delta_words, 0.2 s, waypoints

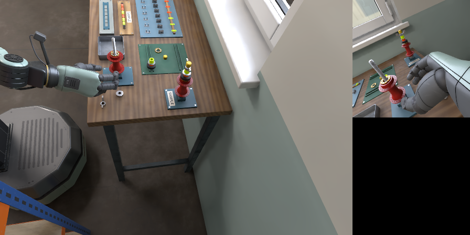R -162 604 532, 37 56 74, 89 3 -46, 45, tips 19 24 148, 30 88 150, 8 88 150, -13 48 79. Base. Camera 1467, 11 85 52, 99 -13 0

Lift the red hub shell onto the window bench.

R right 7 up 2 away 19 tipaway 4 cw 2 tipright 1 open 1t500499500i500500500r500501500 B500500500
